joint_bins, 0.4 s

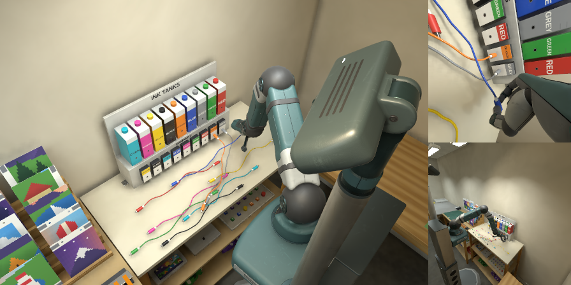R joints 37 56 106 -30 -47, 532 -369 70, -1 -55 -84, 100 -1 0, 3, tips 18 33 107, 18 56 108, 7 45 63. Torso joints 788. Base. Camera -111 531 1197, 46 -50 -74, -73 -68 1

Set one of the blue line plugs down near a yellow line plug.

142 155 97 134 133 1 128 129 128 128 127 128 128 128 128 128 128 128 128
